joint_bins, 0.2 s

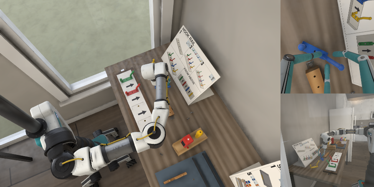R joints 94 17 -91 74 -112 81 -68, 702 4 39, 35 -8 -93, 56 -78 28, 33, tips 0 -23 200, 20 12 200, -20 11 199. Torso joints 276. Base. Camera 350 -448 1176, 15 40 -90, 85 -51 -9

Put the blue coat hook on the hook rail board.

127 128 127 128 127 127 128 48 128 128 128 128 128 128 128 128 128 128 128 128 128
